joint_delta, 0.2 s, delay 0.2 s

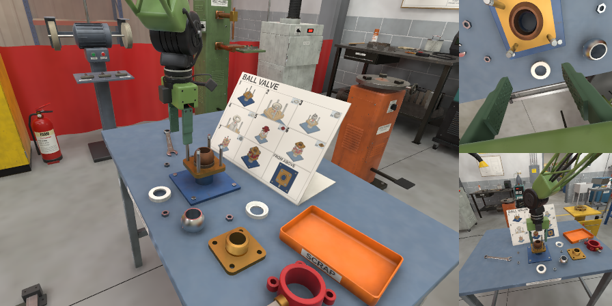R joints -14 40 89 0 51 44, 899 203 173, 0 0 -100, -50 -86 0, 73. Torso joints 588. Base. Camera 394 -186 466, 79 39 -48, 46 -89 5

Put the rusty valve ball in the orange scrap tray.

R527535434499530473500 B500500500
